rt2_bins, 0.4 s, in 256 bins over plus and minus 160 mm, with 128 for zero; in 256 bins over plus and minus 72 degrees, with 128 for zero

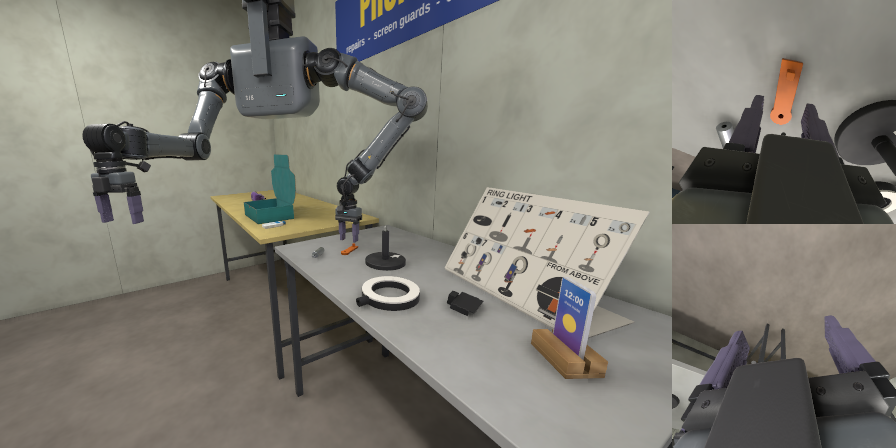R 610 -198 242, 0 0 -100, 0 -100 0, 94. L 103 317 55, 0 0 -100, 30 95 0, 48. Base. Camera 1237 574 417, -93 -25 -25, -26 97 -3

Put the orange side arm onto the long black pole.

0 128 128 128 128 128 128 0 130 129 103 128 128 127 125 128 128 128
